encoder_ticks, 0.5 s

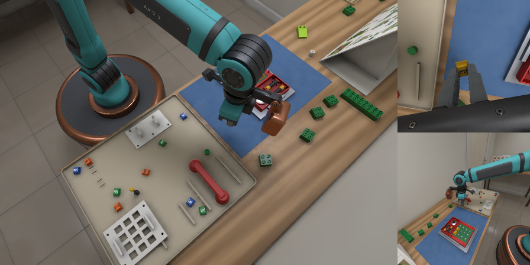R joints -2 8 99 -1 73 -10, 729 17 82, 0 -1 -100, -20 98 -1, 14. Camera 846 -274 646, -27 33 -91, 81 59 -3
2030,2138,3172,2042,2880,1939,14

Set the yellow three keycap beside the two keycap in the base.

1900,2129,3185,2047,2878,1511,0
